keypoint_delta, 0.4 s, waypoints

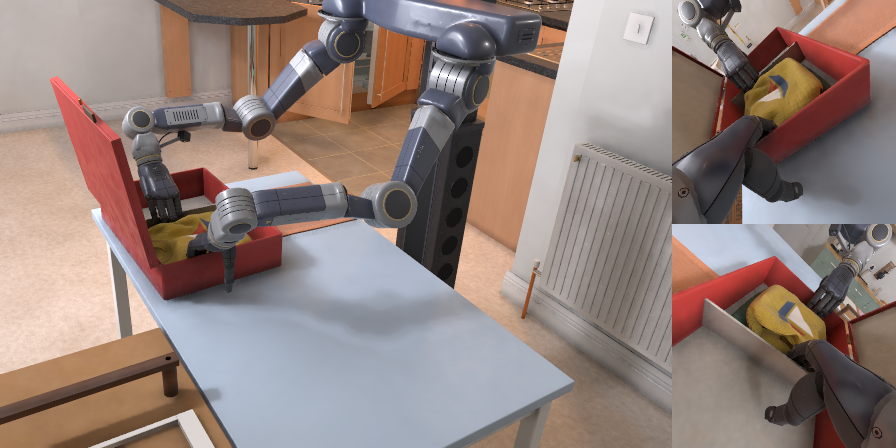R -354 739 1336, 0 100 0, 58 1 -82, 68, tips 15 5 125, 21 88 125, 4 88 125, -13 89 122, -28 91 109. L -196 738 1108, 0 100 0, 57 0 -82, 68, tips 15 -5 125, 21 -89 126, 3 -88 125, -12 -89 122, -27 -90 108. Base. Camera 776, 3 48 88, 100 -6 0

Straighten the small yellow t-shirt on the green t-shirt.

R501500502495501507506501492t500496500i500504500m500505501r500504500l500503499 L500501501510499486490499514t500507500i500494500m501485500r500493500l500496498 B500500500
